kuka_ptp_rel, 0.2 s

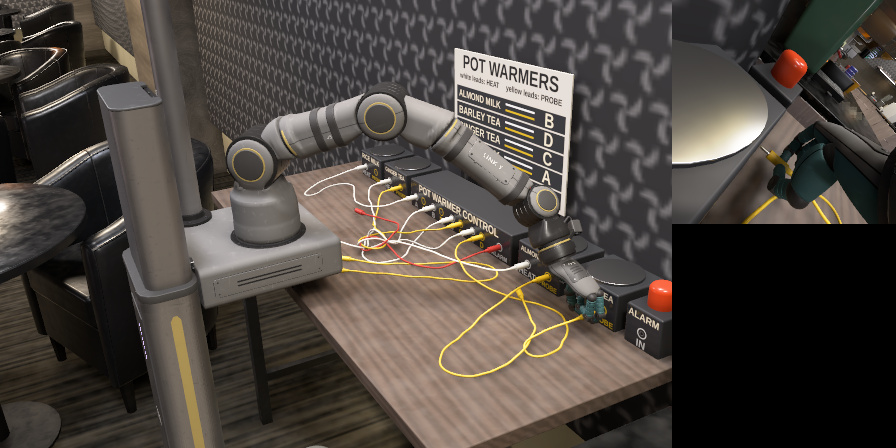R joints 40 63 2 67 -54 33 94, 486 -426 844, 10 0 -100, -1 -100 0, 0, tips 15 30 90, 16 46 92, 6 38 53. Torso joints 592. Base. Camera -292 -1229 1513, 34 85 -40, 91 -40 -7

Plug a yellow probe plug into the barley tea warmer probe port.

PTP_REL {A1 -0.14, A2 0.86, A3 0.36, A4 -1.63, A5 0.45, A6 0.80, A7 -0.66}
